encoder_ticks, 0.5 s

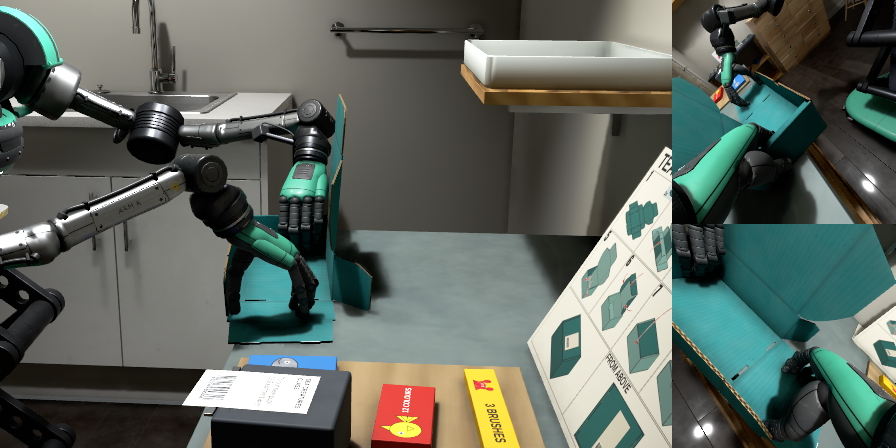R joints 42 47 -36 108 49 -72 24, 537 -178 821, -9 7 -99, 95 30 -6, 74, tips 15 4 124, 21 89 125, 4 96 125, -13 90 122, -28 91 108. L joints 65 24 -41 65 83 -93 -75, 566 121 828, -1 1 -100, 21 98 0, 2, tips 19 -54 122, 20 -73 125, 3 -70 125, -12 -66 121, -27 -66 109. Torso joints 206. Base. Camera 620 -1309 1245, 1 97 -26, 100 -1 1
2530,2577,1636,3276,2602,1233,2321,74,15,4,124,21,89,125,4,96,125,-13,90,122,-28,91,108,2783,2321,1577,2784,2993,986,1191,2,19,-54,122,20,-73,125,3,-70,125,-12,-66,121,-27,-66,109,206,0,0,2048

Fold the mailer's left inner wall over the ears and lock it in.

2504,2592,1635,3315,2584,1207,2379,55,15,4,124,21,89,125,4,80,126,-13,90,122,-28,91,108,2784,2320,1576,2782,2991,987,1192,0,19,-84,105,21,-53,120,4,-60,122,-12,-63,120,-27,-66,109,206,0,0,2048
